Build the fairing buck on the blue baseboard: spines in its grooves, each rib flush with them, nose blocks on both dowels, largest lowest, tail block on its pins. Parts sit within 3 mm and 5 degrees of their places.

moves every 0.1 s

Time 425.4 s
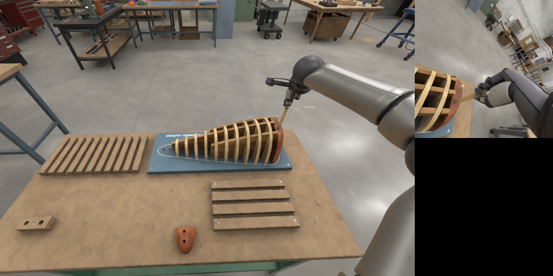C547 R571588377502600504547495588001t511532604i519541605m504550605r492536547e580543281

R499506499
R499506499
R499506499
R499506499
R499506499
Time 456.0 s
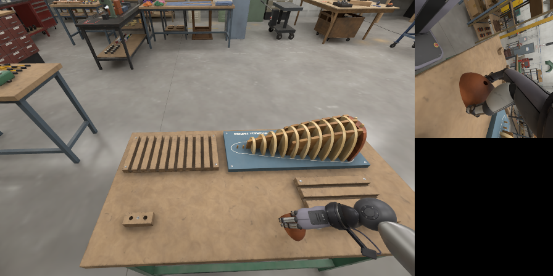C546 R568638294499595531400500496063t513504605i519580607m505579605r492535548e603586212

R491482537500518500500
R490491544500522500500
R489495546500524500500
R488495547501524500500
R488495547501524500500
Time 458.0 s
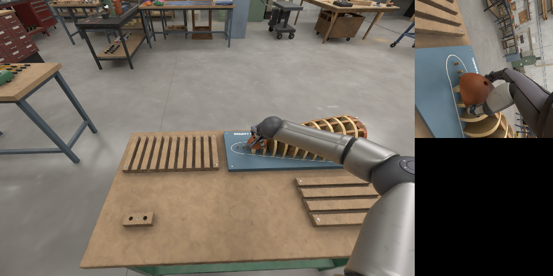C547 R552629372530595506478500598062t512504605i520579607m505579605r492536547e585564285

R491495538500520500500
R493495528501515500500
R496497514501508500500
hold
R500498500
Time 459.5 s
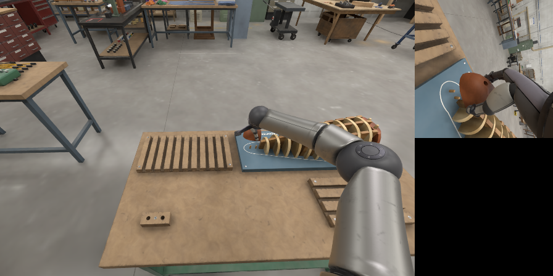C547 R551628381531595502495500600062t512504605i520579607m505579605r492536547e575564294

hold
hold
hold
hold
hold
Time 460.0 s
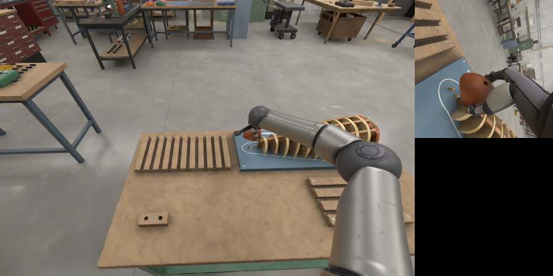C547 R550628381531595502495500600062t512504605i520579607m505579605r492536547e574564294

hold
hold
hold
R499500499
R500506499500500501500
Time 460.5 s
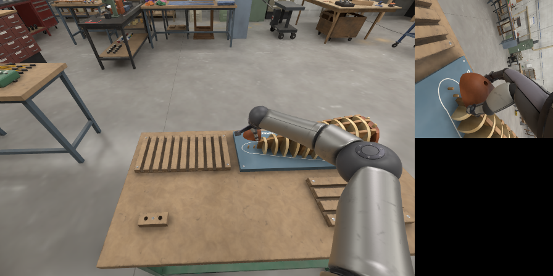C547 R550629382531595502495500600062t512504605i520579607m505579605r492536547e573564294

R502514499
R503519499500500502500
R503521499500500502500
R502521499501500502500
R502521499501499502500
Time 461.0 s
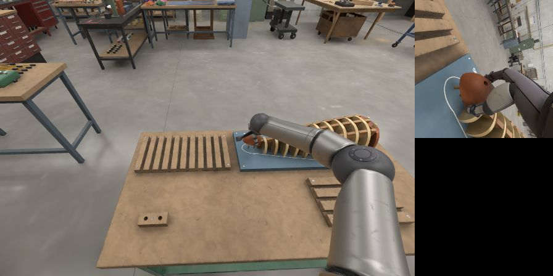C547 R551637381528596502495500600062t512504605i520579607m505579605r492536547e573568295

R502521499500499502500
R502520499500500503500
R501514499500500502500
hold
hold
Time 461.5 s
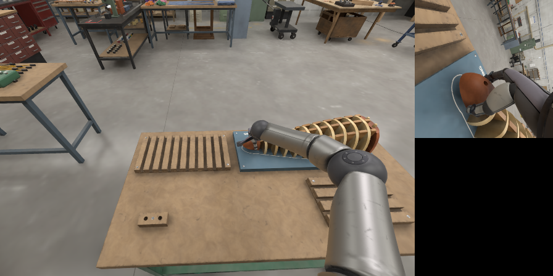C547 R552644382525597502494500600062t512504605i520579607m505579605r492536547e573571295

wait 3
R500498498
R500498497
hold
R499498498
hold
hold
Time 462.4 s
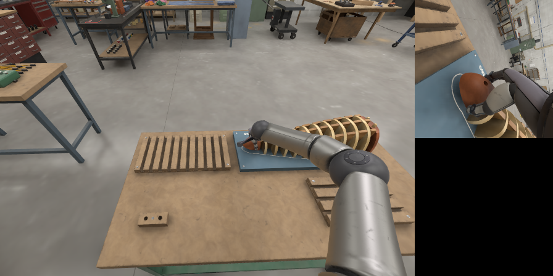C547 R553644381525597502494500600062t512504605i520579607m505579605r492536547e573571295

R499499500
R499501501500501500500
R499503501
R499504500
R500505499
R500505499
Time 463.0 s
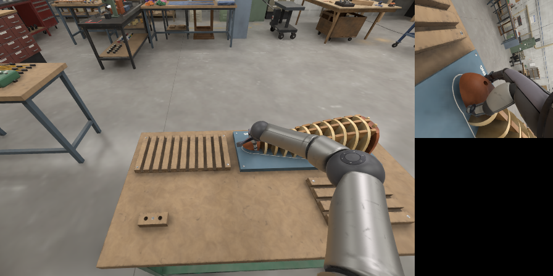C547 R552645382525597502495500600062t512504605i520579607m505579605r492536547e572572295

R500506499
R499499499
hold
R500499499
hold
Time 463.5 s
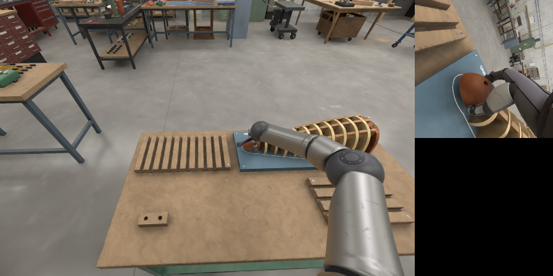C547 R552645382525597502495500600062t512504605i520579607m505579605r492536547e572572295

hold
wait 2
R500498499500498500500
R501497499501496500500
R501499499501495500500
R500501500
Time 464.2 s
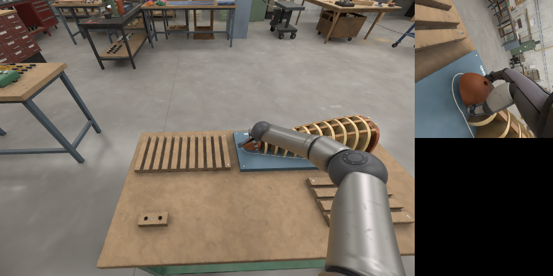C547 R553645382525597503492499600062t512504605i520579607m505579605r492536547e573572295

R499504499
R499505499500500500500
R499505499
R499507499500502500500
R499506499
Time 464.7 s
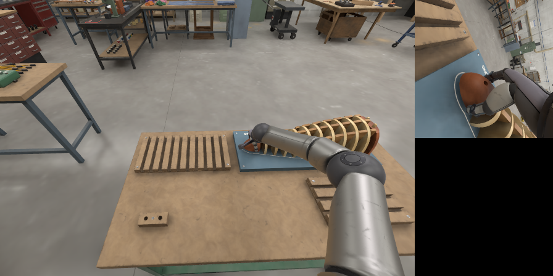C547 R553647382525597503491499600062t513504605i520579607m505579605r492536547e573573295

R499506499500503500500
R499505499500503500500
R499505499500503500500
R499503499500502500500
hold
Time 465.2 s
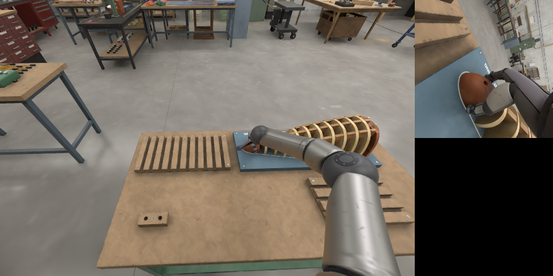C547 R553650382525597502495499600062t513504605i520579607m505579605r492536547e571574296

hold
Rt499512500m501489500
Rt500505500i500499500m500495500
Rt500499500i500501500m500501500
Rt500498500i500502500m500502500
Rt500497500i500503500m500503500
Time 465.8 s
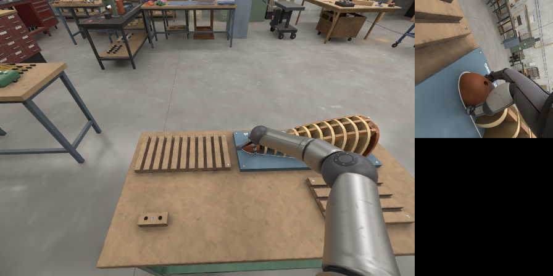C547 R553650382525597502495499600066t512502605i520580607m505581605r492536547e571574296

Rt500497500i500503499m500504500
Rt500491499i500504499m500506500r500499503
Ri500505498r500497504
Rr500498507
Rt501497500i500503499r500499505
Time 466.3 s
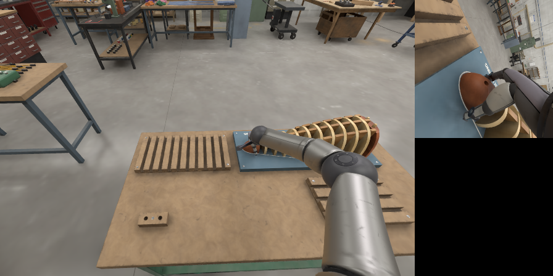C547 R553650382525597502495499600080t512493604i520584606m505588605r492534551e571574296

Rr500500505
R499490500r500500505
R499478499r500501505
R499466499r500500501
R499461498r500500498
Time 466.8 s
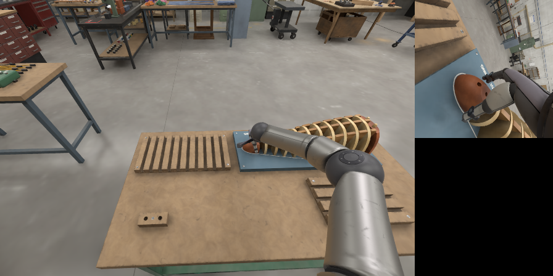C547 R553645382525597502495499600080t513492604i520585606m505588605r492534558e573571295

R500462489e515482490
R500465477e524482482
R501468461e533481473
R501468448i500502499e538483466
R501469441
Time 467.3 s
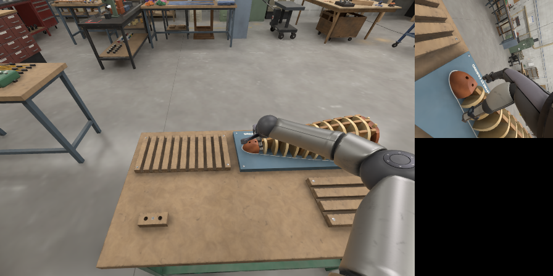C547 R554630371525597502495499600080t513492604i520585606m505588605r492534556e583563287

R501469438
R501469438
R501470438
R501472443
R500476450
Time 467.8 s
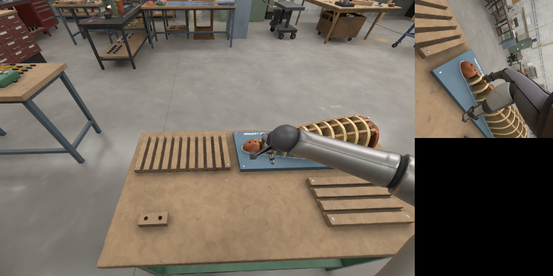C546 R554617345525597503495498600080t513492604i519583606m505588605r492534556e598560268

R500484466
hold
hold
R499499499
R499499500
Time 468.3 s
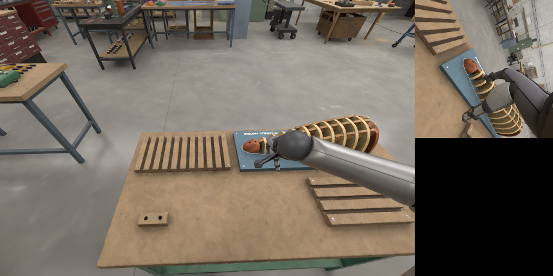C546 R555613337525597502495499600080t513492604i519583606m505588605r492534556e601561262

hold
hold
hold
hold
hold
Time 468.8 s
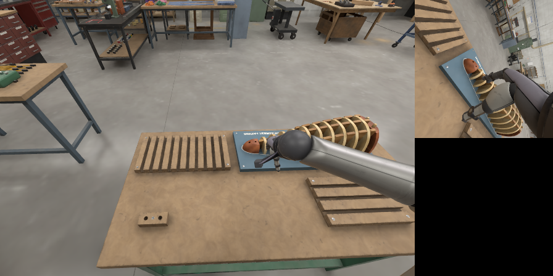C546 R555613337525597502495499600080t513492604i519583606m505588605r492534556e601561262

hold
hold
hold
hold
hold
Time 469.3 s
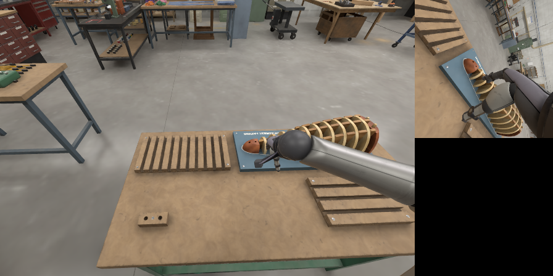C546 R555613337525597502495499600080t513492604i519583606m505588605r492534556e601561262

done
